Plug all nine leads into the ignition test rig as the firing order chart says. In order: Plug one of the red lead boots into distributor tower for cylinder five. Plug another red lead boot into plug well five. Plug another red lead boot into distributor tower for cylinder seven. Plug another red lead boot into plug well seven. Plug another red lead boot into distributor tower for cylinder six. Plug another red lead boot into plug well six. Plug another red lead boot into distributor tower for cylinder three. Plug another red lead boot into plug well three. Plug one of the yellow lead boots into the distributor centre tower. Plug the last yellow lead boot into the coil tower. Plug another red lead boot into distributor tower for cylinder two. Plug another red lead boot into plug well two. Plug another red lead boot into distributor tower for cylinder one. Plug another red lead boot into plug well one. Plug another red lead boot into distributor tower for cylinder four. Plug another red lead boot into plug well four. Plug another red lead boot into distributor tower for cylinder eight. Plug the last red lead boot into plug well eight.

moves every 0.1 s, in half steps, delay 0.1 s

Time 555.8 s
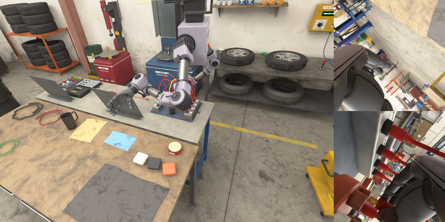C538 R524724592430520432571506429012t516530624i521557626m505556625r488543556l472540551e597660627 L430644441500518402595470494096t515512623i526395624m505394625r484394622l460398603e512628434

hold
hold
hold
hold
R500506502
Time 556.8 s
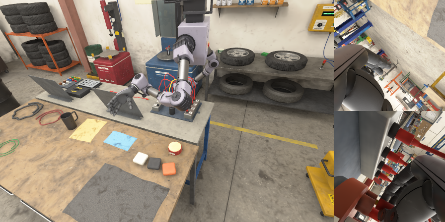C538 R523726592430520431571506430012t515531624i521557626m505557625r488543556l472540551e595661627 L430644441500518402595470494096t515512623i526395624m505394625r484394622l460398603e512628434

R497514506
R497514506i498480491
R497510506
R497508506i498481492
R498500502
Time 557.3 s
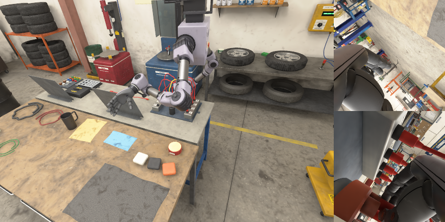C538 R523727592430519431571506430012t514531624i521557626m505557625r488543556l472540551e594662627 L430644441500518402595470494096t515512623i526395624m505394625r484394622l460398603e512628434

R500494500
R500494500
hold
hold
hold
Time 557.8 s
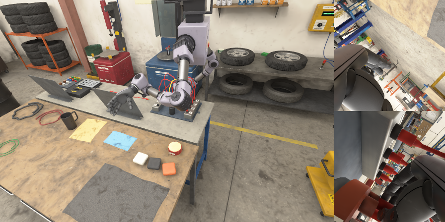C538 R523727592430520432571506430012t516531624i521557626m505557625r488543556l472540551e595661627 L430644441500518402595470494096t515512623i526395624m505394625r484394622l460398603e512628434

hold
hold
hold
R500498500
R500500500
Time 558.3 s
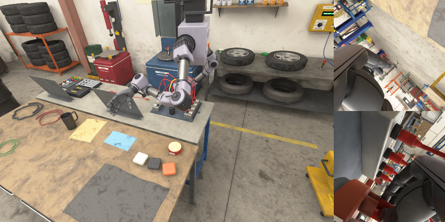C538 R523727592430520432571506429012t516531624i521557626m505557625r488543556l472540551e595661627 L430644441500518402595470494096t515512623i526395624m505394625r484394622l460398603e512628434

Rt501532487
hold
hold
hold
hold
hold
